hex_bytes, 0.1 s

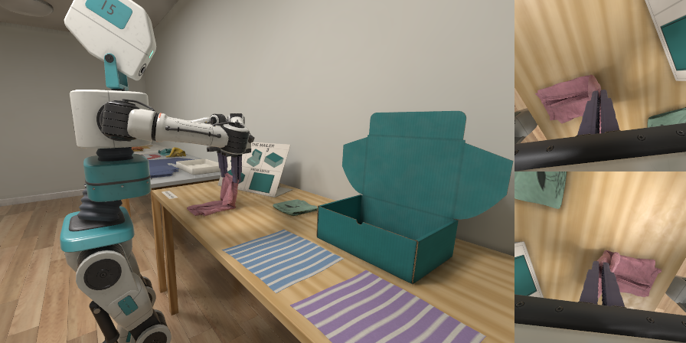R -92 266 1138, -2 99 11, -77 6 -63, 7. L -159 265 1238, 10 99 -6, 88 -6 47, 4. Base. Camera 405, 0 20 98, 100 0 0

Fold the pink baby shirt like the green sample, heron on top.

812797813800800800F2680B867813800800800FFF800800800
